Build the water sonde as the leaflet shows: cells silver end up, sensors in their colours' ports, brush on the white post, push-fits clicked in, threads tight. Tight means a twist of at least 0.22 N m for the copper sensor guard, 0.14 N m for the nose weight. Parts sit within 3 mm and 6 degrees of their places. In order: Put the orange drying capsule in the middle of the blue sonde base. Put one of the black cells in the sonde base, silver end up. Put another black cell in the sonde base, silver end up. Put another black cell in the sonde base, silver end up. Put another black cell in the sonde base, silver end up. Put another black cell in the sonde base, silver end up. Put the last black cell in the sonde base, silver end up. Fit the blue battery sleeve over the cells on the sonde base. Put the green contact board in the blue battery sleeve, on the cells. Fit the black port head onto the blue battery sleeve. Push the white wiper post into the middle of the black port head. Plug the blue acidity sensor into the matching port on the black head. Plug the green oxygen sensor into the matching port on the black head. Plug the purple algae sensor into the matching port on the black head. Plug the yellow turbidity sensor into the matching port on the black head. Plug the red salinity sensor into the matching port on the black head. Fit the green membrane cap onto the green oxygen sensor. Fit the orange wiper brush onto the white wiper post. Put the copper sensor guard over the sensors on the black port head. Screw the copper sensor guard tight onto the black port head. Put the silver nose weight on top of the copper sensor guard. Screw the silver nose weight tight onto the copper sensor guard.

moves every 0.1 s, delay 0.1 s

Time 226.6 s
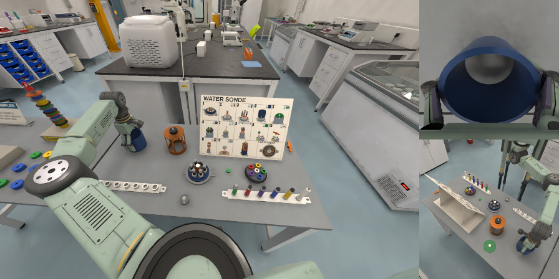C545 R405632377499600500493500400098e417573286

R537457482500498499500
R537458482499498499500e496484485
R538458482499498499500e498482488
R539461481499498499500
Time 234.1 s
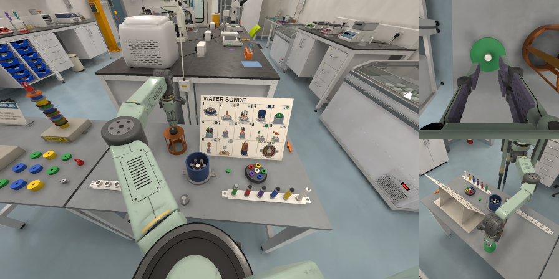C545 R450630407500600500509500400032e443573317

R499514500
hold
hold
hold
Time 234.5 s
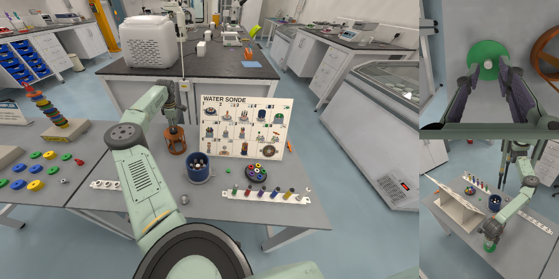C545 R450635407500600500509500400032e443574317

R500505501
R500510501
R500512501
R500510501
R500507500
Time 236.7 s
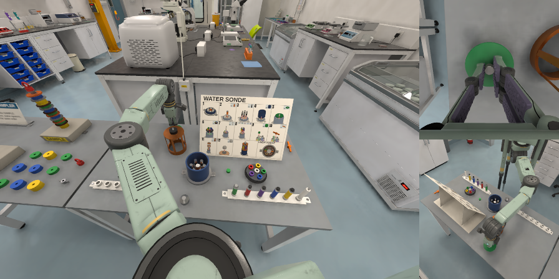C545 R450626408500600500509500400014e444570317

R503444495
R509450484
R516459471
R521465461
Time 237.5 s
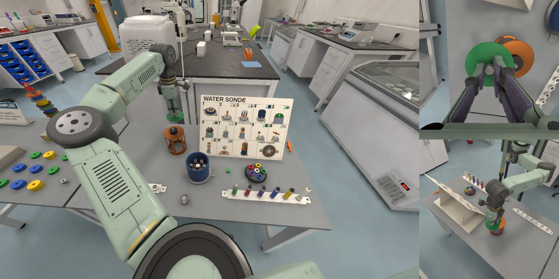C545 R464596382499600501509501400014e430552300

R528504447
R528510447
R527516449
R528519450
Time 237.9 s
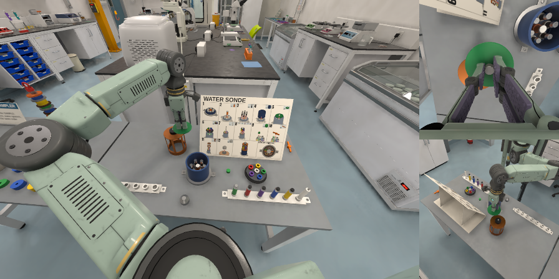C545 R473599364499600501509501400014e422553289

R528520451
R527520450
R524519455
R519520466
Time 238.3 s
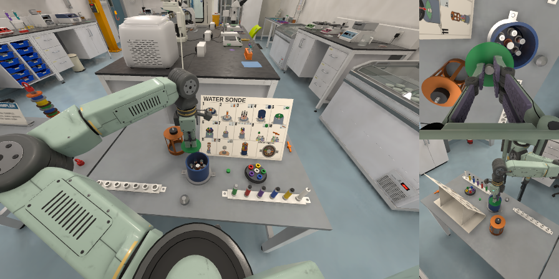C545 R484607343499600501509501400014e418555282

R511519481
R505513492
R502505497
hold
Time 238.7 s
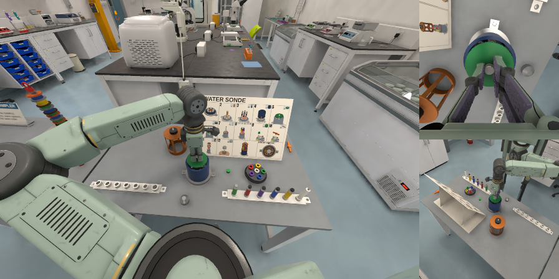C545 R488613336500600500509500400014e417557281

R500500500
hold
R500504500
R500507500
R500508500
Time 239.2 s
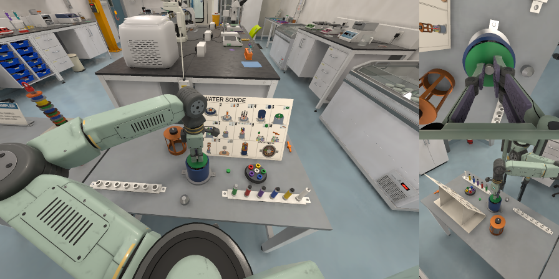C545 R488614336500600500509500400014e417557281

R500508500
R500510500
R500513500
R500514500
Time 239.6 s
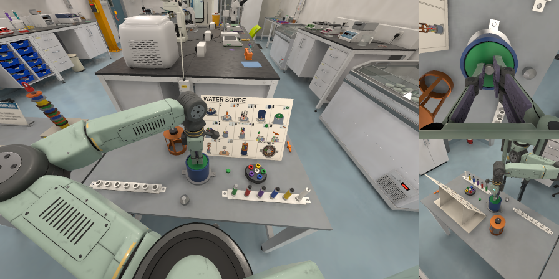C545 R488619336500600500510500400014e416559281

R500513500
R500509500
R500506500
hold
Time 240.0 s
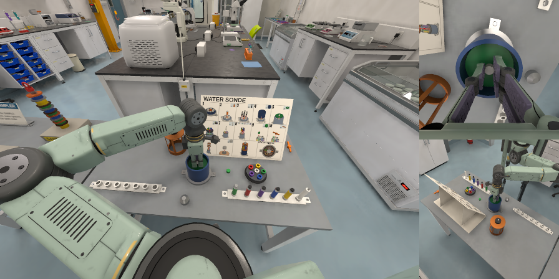C545 R488623336500600500509500400014e416561282

hold
R500501500500500500510
R500501500500500500508
hold
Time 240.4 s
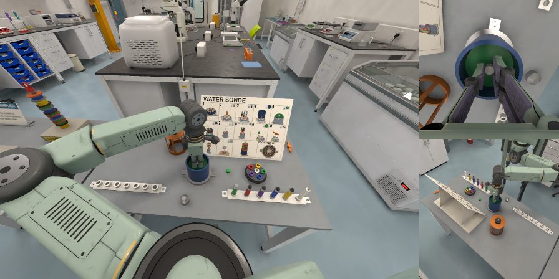C545 R488623336500600500509500400017e416561282

hold
R500499500
R500491500
R500480500
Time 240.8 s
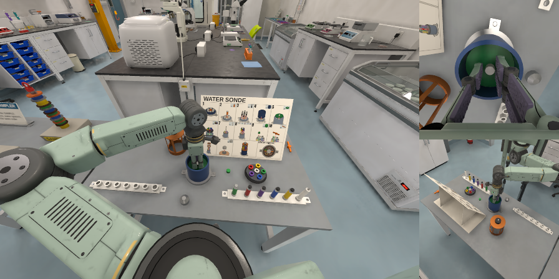C545 R488623336500600500509500400022e416561282

R501468500
R504464500500502500500
R515474500500506500500
R527490500500511500500
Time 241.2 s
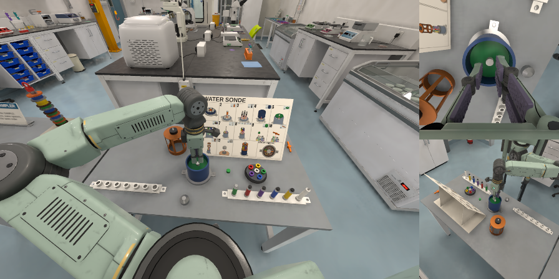C545 R491610336500600500506500400022e418555282

R539502499500516500500
R544507499499519500540
R546510499500519500540
R546512499500519500540
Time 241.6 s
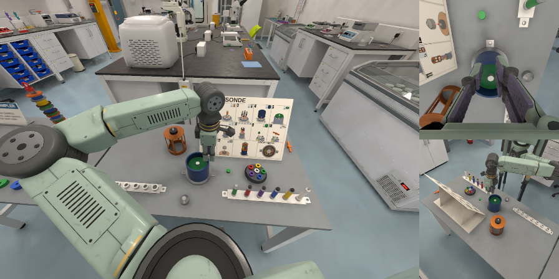C545 R508612336500600500481500402028e427555297

R545513498500519500540
R546515498500519499540
R545515499500519499540
R545516499500519499540
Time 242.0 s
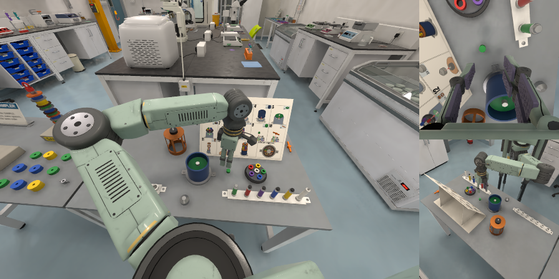C545 R527618335500600500455499411061e440557312

R545515499500519500540
R545516498500519500535
R545516499501518499500
R542517499501517499500
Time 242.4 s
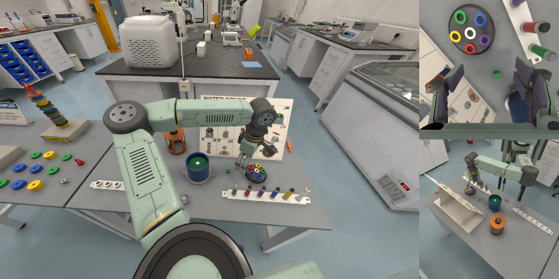C545 R545624334499600500433499426097e456560323

R530517499500513499500
R518517499500507499500
R506511500
R501504500500501500500
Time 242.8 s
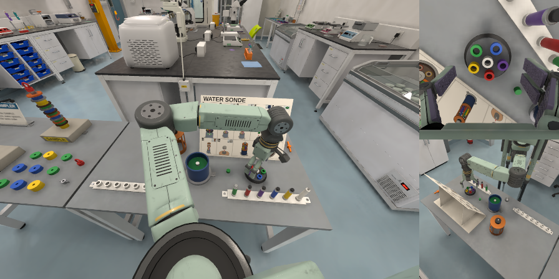C545 R554630334500600500424500435105e464564328

R500500500
hold
R500501500
R499508500
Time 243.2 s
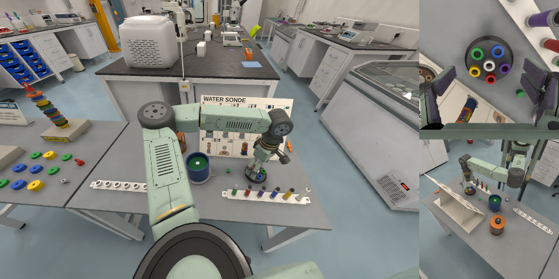C545 R554631334500600500424499435105e465564328

R499515500
R500518500
R500517500
R500512500
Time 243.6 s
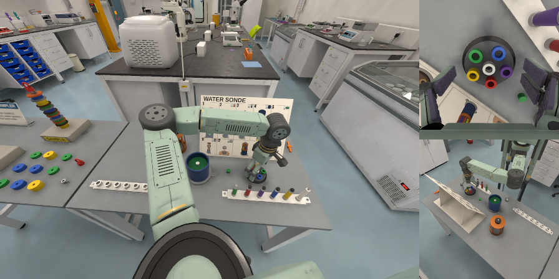C545 R554637334500600500424499435105e465567328

R500507500
hold
hold
R500500500501500499460
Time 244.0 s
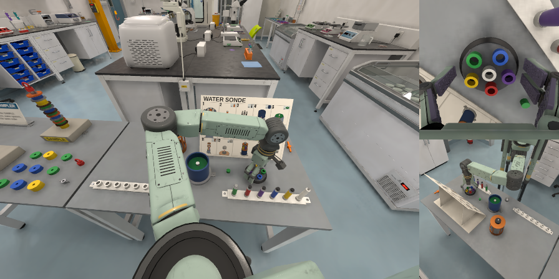C545 R554639334500600500424499435105e465568329

R500500500501500500460
R500500500500500500460
R500500500500500500460
R500500500500500500460
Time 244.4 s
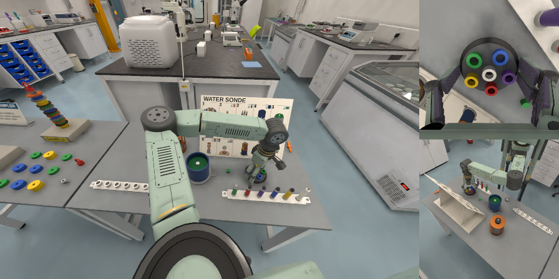C545 R554639334500600500424500435086e465568329

R500500500500500500490
R500500500500500500490
R500500500500500500490
R499499500500499500500
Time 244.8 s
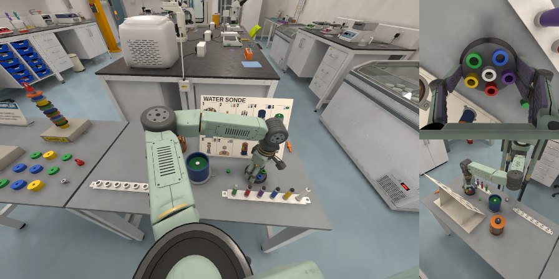C545 R554639334500600500424500435086e465568329

R495493500500494500500
R491486500500488500500
R487483501500484500500
R485485500500482500500
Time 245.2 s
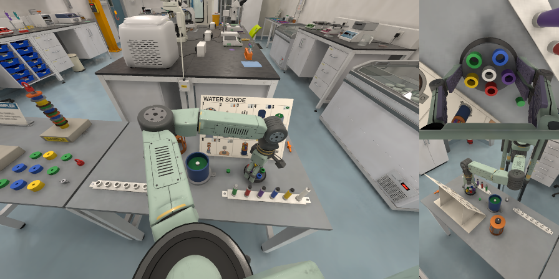C545 R551635334500600500434500425086e461565327

R484486500500481500500
R484486500500480500500
R484487501500480500500
R484487501500480500500
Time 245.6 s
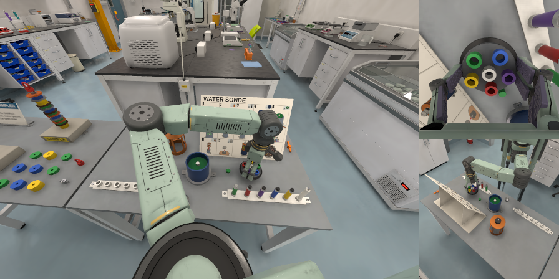C545 R545630334500600500454500411086e455561323

R484487500500480500500
R485487500500481500500
R485487500499481500500
R484488501499481500500
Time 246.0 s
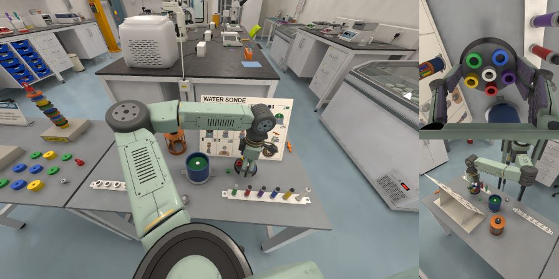C545 R538624334500600500484500401086e449557318

R484488501500480500500
R484487501500480500500e488493488
R485487500500481501500
R484487500500481501500
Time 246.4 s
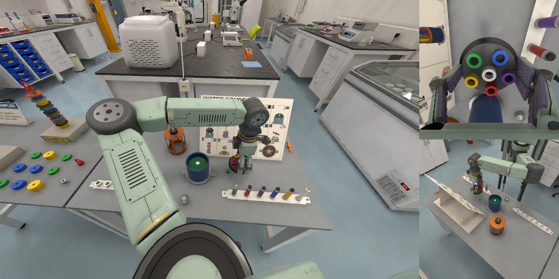C545 R532619335500600500512500401086e444554313

R484487500500480500500
R484487500500480500500
R485487501500481500500
R485487500500481500500
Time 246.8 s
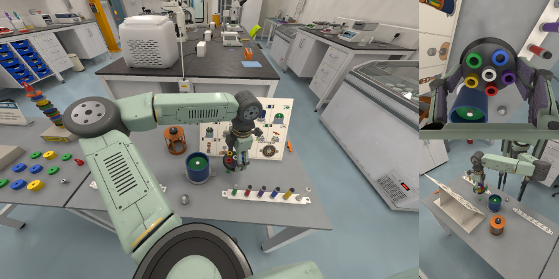C545 R525614335500600500540500408086e439549307

R485488500500481500500e488505491
R484488500500481500500e488511493
R484491501499480500500
R484493501500480500500
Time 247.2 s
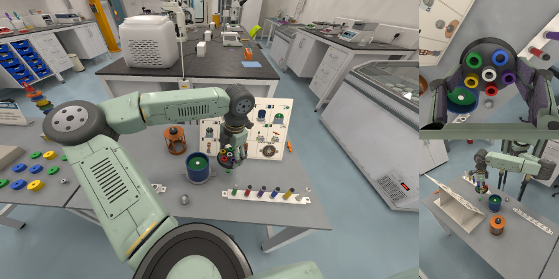C545 R519610335500600500564500423086e434551303

R484494500500480501500
R485496500500481500500
R485498500500481500500
R485499501500481500500e490505490
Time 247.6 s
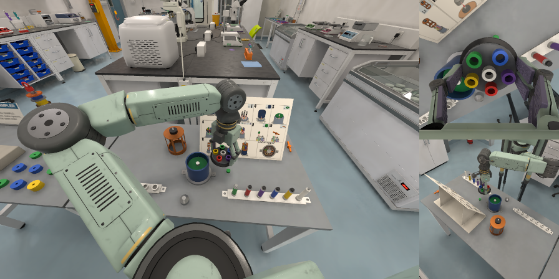C545 R512608335500600500583500444086e430548297

R484499500500480500500e489514493
R484500501500480500500e489510491
R484500500500481501500
R484499500500481501500
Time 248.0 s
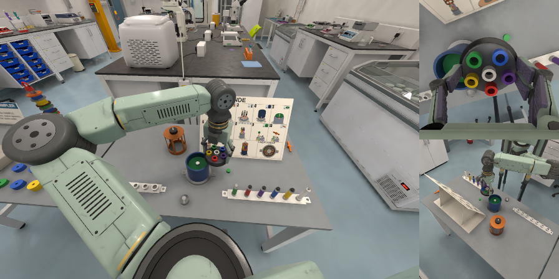C545 R506608335500600500594500466086e426551293

R484499500500481500500
R484500500500480500500
R485500500500480500500
R485499500500481500500
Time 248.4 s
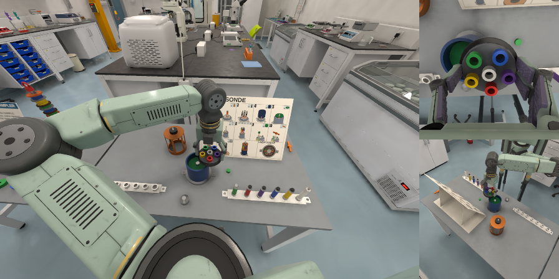C545 R500608335500600500600500494086e423548287

R484499501500481500500
R484499501500481500500e492507490
R484500501500480500500e490516493
R485502500500481500500e491512492
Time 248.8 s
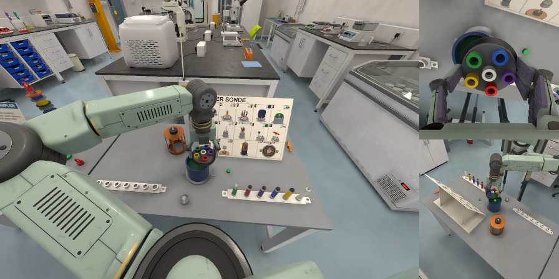C545 R493608336500600500597500525086e420550282

R487507500500484500500
R491511500500488500500
R494508500500493500500
hold
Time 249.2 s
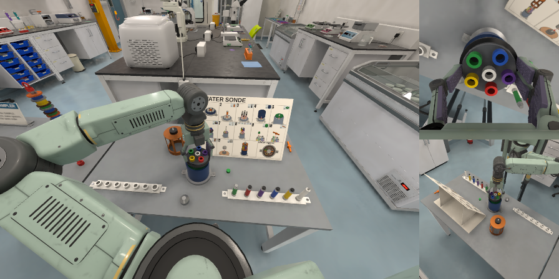C545 R489612336500600500591500542086e418552279

R500499500
hold
hold
R500503500499500500500
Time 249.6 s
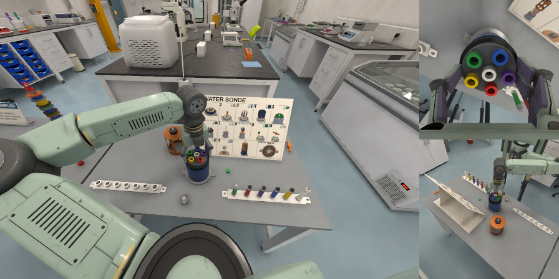C545 R488612336500600500591500543086e418552279

R500505500499501500500
R500506501499501500500
R500506501
R500506500
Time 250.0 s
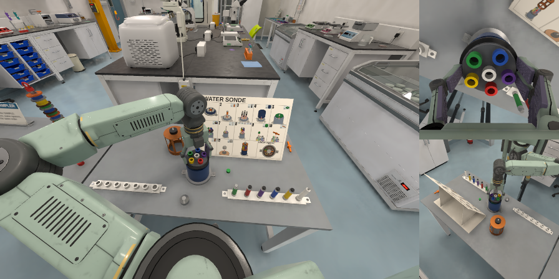C545 R488614336500600499591500542086e418553280

R500506499
R500507499
R500508500
R500511500
